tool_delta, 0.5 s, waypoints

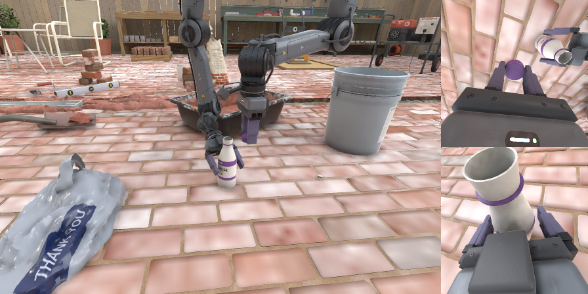R 36 444 755, 40 49 -78, -89 0 -45, 94. L 87 275 648, 0 100 0, -23 0 97, 39. Base. Camera 522, 1 43 90, 100 -1 0

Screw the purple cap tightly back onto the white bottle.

R499500499500500500500 L501501500500500500490 B500500500
